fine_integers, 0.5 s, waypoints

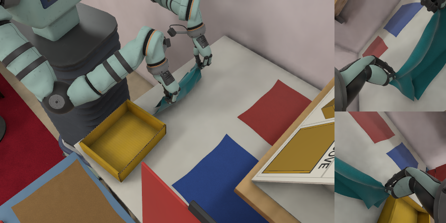R 465 -34 105, -21 6 -98, 94 -27 -21, 0, tips 12 38 102, 17 47 105, 2 46 104. L 487 163 88, -11 3 -99, -95 27 12, 0, tips 15 -41 102, 18 -49 105, 3 -41 102. Base. Camera 739 -505 780, -29 50 -81, 87 49 -1
46522,-3364,10541,-23684,-17825,1970,0,1220,3802,10236,1730,4706,10456,171,4601,10378,48708,16288,8781,18474,-24509,-1435,0,1495,-4093,10178,1818,-4938,10539,288,-4073,10201,0,0,0

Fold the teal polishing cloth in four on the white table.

47509,-3574,10565,-23678,-17756,1994,0,1813,6947,8127,1639,2274,9099,372,3622,9883,48709,16303,8791,18474,-24513,-1425,0,1848,-6966,8172,1584,-2160,9028,393,-3527,9881,5,3,0
